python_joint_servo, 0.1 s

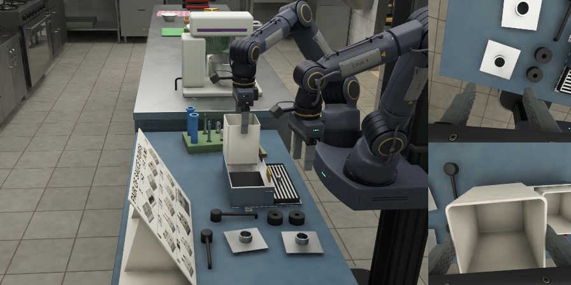R joints -33 45 11 72 -23 79 48, 461 72 265, 0 0 -100, 3 -100 0, 99. L joints -1 -2 -14 108 -21 71 4, 340 353 270, 0 0 -100, 18 -98 0, 58. Torso joints 528. Base. Camera 668 1473 820, -8 -91 -40, -100 8 1
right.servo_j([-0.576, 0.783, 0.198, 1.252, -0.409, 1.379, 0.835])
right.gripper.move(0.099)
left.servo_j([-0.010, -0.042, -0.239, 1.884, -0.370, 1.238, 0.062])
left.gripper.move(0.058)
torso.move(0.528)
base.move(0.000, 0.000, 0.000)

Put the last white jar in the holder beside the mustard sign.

right.servo_j([-0.595, 0.789, 0.189, 1.354, -0.407, 1.280, 0.910])
right.gripper.move(0.086)
left.servo_j([-0.010, -0.041, -0.239, 1.883, -0.370, 1.238, 0.062])
